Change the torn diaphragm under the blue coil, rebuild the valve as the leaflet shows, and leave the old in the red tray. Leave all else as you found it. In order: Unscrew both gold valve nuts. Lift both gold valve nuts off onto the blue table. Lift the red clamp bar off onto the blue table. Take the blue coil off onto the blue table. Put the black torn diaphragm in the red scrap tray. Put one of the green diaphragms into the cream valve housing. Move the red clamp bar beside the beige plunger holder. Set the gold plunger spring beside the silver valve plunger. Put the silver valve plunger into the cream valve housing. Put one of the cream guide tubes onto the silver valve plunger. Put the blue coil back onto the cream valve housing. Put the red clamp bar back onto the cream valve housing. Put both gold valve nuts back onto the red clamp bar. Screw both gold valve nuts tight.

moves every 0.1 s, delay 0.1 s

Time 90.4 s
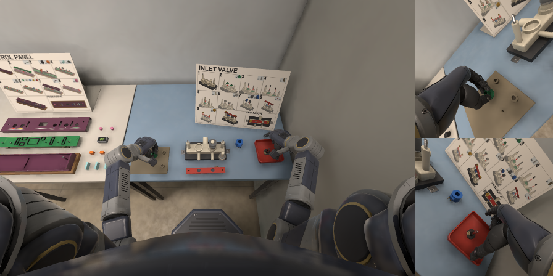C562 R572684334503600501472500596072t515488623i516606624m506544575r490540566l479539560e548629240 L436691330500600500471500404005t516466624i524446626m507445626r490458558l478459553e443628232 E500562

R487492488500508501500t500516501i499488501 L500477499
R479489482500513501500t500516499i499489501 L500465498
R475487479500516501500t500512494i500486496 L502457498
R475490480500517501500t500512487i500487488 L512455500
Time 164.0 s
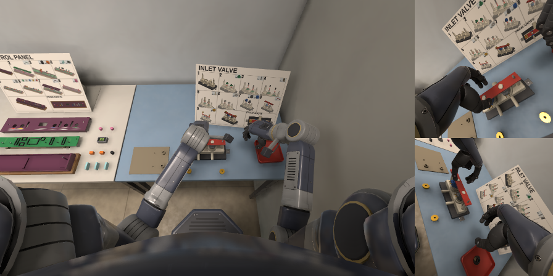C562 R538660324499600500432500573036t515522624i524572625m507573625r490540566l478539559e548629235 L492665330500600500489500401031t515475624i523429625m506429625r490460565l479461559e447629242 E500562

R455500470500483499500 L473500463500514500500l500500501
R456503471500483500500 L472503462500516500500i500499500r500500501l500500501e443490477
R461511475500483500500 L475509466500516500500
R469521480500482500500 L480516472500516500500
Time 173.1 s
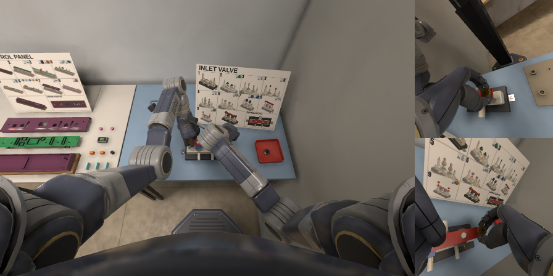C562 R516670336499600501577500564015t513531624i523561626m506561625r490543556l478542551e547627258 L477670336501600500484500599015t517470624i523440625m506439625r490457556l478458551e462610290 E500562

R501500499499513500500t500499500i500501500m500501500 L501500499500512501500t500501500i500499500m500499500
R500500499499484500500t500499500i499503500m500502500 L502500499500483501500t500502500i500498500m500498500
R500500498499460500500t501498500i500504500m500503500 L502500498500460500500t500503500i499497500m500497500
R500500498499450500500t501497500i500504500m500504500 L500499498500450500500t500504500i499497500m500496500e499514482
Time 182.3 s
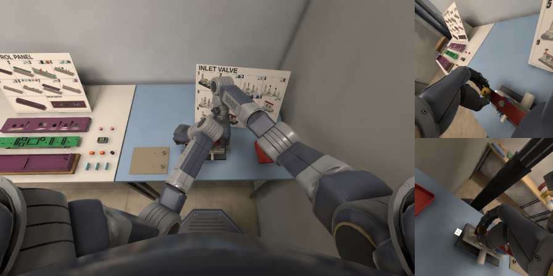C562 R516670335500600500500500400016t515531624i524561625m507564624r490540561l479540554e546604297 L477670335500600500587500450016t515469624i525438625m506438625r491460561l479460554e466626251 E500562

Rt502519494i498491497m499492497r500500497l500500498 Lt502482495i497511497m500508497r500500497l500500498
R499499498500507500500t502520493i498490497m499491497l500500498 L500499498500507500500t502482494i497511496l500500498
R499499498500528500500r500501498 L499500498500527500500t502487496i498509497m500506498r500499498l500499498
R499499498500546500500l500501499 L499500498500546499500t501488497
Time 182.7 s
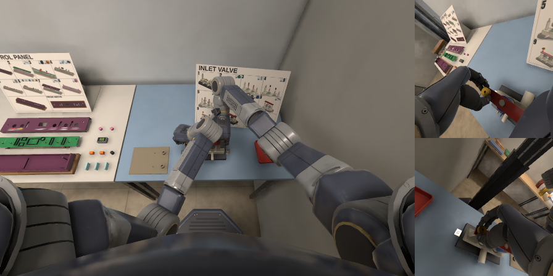C562 R516670335500600500482500402015t515531624i524561625m506562624r491540558l479540553e548606295 L477670335499600499576500435016t515469624i524438626m506438625r491460558l479460552e461627248 E500562

R499499498500554500500m500493497r500501499l500501499 L500500498500554499500t501486496i498510497r499499499
R499499498500553500500 L500500499501554499500t501484495i498511497m500507497r499499499l500499499
R499499498500549500500r499501499l500501499 L500500499501549499500t501482494i498512496m500509497
R499499499501545500500 L500500498500544499500i498512496r500499499
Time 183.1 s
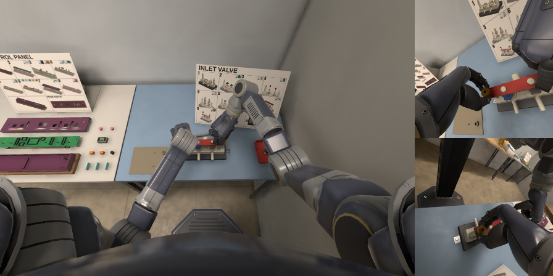C562 R516670336501600500418500443015t515531624i524561625m505562624r490541557l479541552e555618281 L477670335500600499508499400015t515469624i524439626m506438625r490459557l478459551e444629239 E500562

R499499499501542500500 L500500498500541500500r500499499
R499499499500540501500r500501499 L500500499501540500500t502481493m500509496r500498499
R499499499500539501500 L500500499501540499500
R499499499501540500500 L500500499500540499500
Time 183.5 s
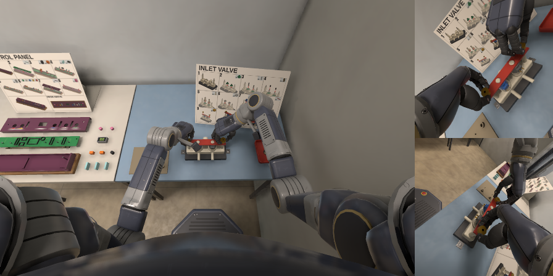C562 R516670336500600499400500501015t515531624i524561625m505562624r490542556l478542551e554625265 L477670336500600500450500414015t515469624i524439626m506438625r490457556l478458551e445629240 E500562

R499499499501541499500 L500500499500541500500
R499499499500543499500 L500500499501544500500
R499500500500546500500 L501500499501547500500
R499500500501548500500 L501499499500548500500
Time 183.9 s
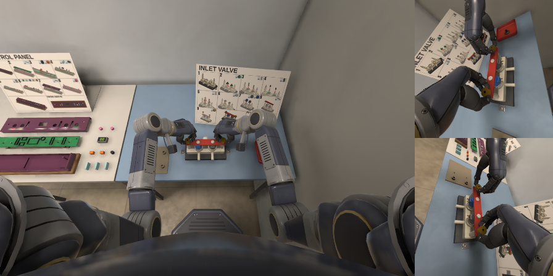C562 R516670336500600499421501562015t514531624i524561625m505563624r490542556l478542551e552629248 L477670336500600500407500462015t515469624i524439625m506439624r490457556l478458551e457628254 E500562

R499499499501546499500 L501499499500546500500
R500499499501542499500 L501499499500543500500
R500500499500540499500 L501499499500542500500t501480493i498510496m500507497
R500500499500540500500 L501499499500541500500
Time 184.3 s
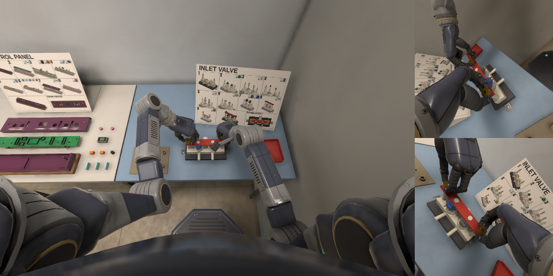C562 R516670335500600499476501597015t514532624i524561625m505563624r490542556l478542551e552629239 L478670336501600500404501528015t516469624i524440625m506439624r490457556l478458551e460622272 E500562

R500500499501541500500 L501499499500541501500
R500499499500543500500 L501500498501543501500
R500499499500547500500 L501499498501547501500
R501500499500551500500 L501499498500550501500
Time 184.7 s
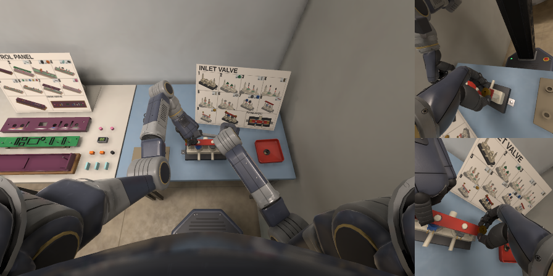C562 R516670335499600499540501592015t514532624i524561625m505563625r490542556l478542551e551629246 L477670335501600500441501581015t516469624i524440625m506439624r490457556l478458551e459615285 E500562

R501499499500553500500 L501500498500553501500
R501499499500544499500t502511497i499494498m500495498 L501499498500544501500t500489497i499506498m500504499
R501499499500522500500t500501500i500499500m500499500 L501499498500522501500t500499500i500501500m500501500
R501499499499495501500t500499500i500502500m500502500 L501499498500495500500t500502500i500499500m500499500
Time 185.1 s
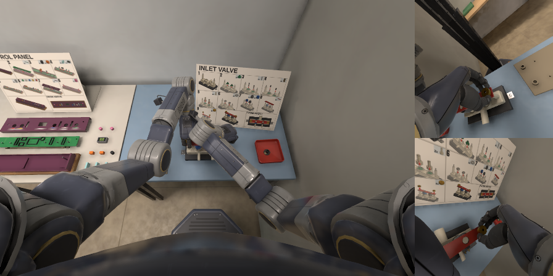C562 R516670335499600500583500555017t514530624i524561626m505563625r490542556l478542551e545626260 L477670335501600499494501600017t516470624i525439625m506438625r490457556l478458551e461610291 E500562

R501499498499468500500t500498500i500503500m500503500 L501499498501468500500t500503500i500498500m500497500e499506492
R500500498500452500500t500497500i500504500m500504500 L501500498501452501500t500503500i500496500m500496500
R500500498500449500500t500495500i500507500m500505500r500499502l500499501 L500500498500449501500t500505500i499493500m500494500r500501502l500501501
R500500499500450501500t500495500r500499504l500499503 L500500499499451500500t500504500r500502504l500501503
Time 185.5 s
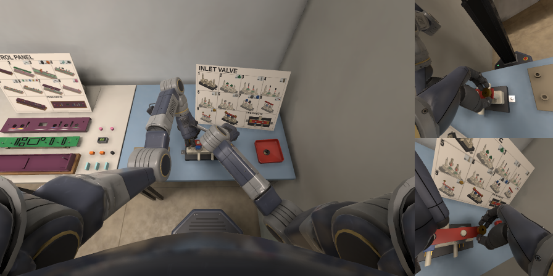C562 R516671335500600499539501592025t514527624i524566626m505567625r490542556l478541551e551629247 L477670335500600500439500579025t516474624i525435626m506434625r490457556l478459551e459615285 E500562

R500499500501454501500t500497500l500499503 L500500500500455500500m501496500r500503505l500501503
R500499500501458501500m501501501r500499507l501499505 L499500499500459500500t499500500r500501506l501501505
R500499500501459500500l500499503 L499500499500460500500l500501504
R500498500501459501500l500500503 L500500499500460500500t500499500r500500504l500500503
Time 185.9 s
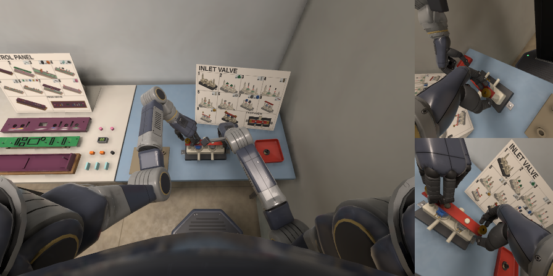C562 R516671336501600499474502597031t514524624i524570626m506570625r490540563l479540556e552629239 L477671336501600500403501525031t515477624i524430626m506430625r490459563l479460556e459622272 E500562

R500499499501459501500r500500502l500500502 L500500498500460500500l500500502e501513463
R500499499501457501500 L500500498500457500500r500500502
R501499500501453501500r500500501l500500502 L500500499500453501500l501500501
R500499500500452500500l500500501 L500500499500453501500r500500501l501500501
